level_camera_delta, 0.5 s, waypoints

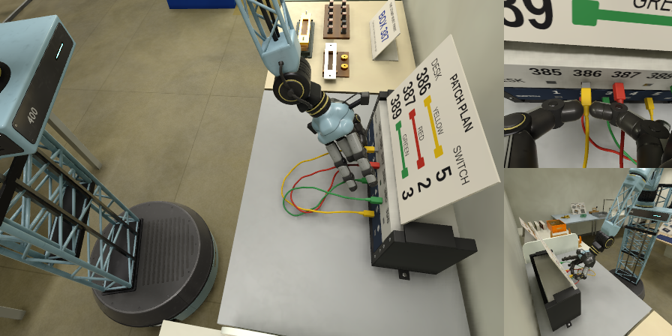R 234 642 462, 67 71 -20, -22 -7 -97, 6, tips 0 -18 158, 30 124 157, 0 12 161, -30 110 169. Camera 1625, -8 83 55, 100 9 0

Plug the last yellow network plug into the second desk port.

R508500498499501499494t500508496i500499501m500488493r500505497
